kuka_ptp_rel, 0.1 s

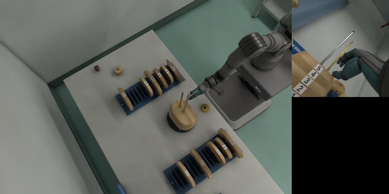R joints 2 47 -8 133 -7 -99 6, 521 -39 153, 88 -1 -47, 47 0 88, 25, tips 13 21 105, 18 58 105, 4 58 105. Torso joints 484. Base. Camera 896 233 1302, -15 -33 -93, -84 54 -6

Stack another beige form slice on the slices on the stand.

PTP_REL {A1 1.37, A2 -4.14, A3 -3.27, A4 0.01, A5 -5.54, A6 6.77, A7 3.05}
GRIP(24.2)
